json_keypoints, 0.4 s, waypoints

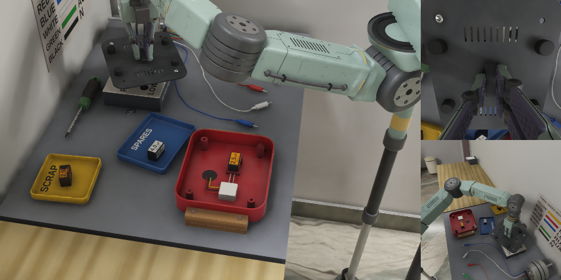R 723 -246 125, 0 0 -100, -98 -22 0, 13. Base. Camera 659 885 886, -6 -73 -68, -100 8 0
{"arm": {"points": [722.6, -245.8, 245.0, 739.4, -242.3, 125.1, 707.0, -249.6, 124.9]}, "base": [0.0, 0.0, 0.000]}

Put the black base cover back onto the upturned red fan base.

{"arm": {"points": [650.4, -103.3, 245.7, 659.9, -104.0, 125.7, 639.8, -104.0, 125.8]}, "base": [0.0, -0.1, 0.000]}
